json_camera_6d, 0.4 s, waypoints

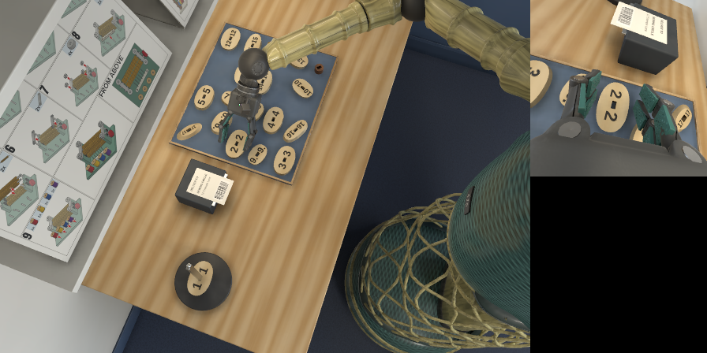R -87 -109 1417, -25 86 45, -94 -33 11, 65. Base. Camera 1369, 0 -32 -95
{"arm": {"position": [-0.087, -0.109, 1.417], "rotation": [-0.240, 0.399, -0.885, -0.939, -0.327, 0.107], "gripper": 0.065}, "base": [0.000, 0.000, 0.000]}

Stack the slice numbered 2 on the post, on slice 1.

{"arm": {"position": [-0.087, -0.102, 1.441], "rotation": [-0.239, 0.400, -0.885, -0.939, -0.327, 0.106], "gripper": 0.065}, "base": [0.000, 0.000, 0.000]}
